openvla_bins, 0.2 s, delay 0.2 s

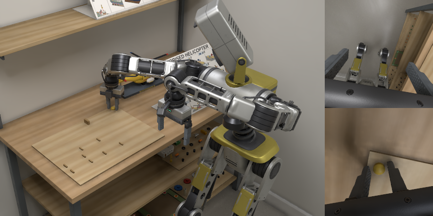R -248 -5 2193, -2 84 54, 95 19 -26, 32. L 38 88 1498, -2 84 54, -71 -39 58, 110. Base. Camera 1200, 2 -84 -54

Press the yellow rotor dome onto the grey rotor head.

128 128 128 128 128 128 0 128 128 128 128 128 128 255 128 128 128
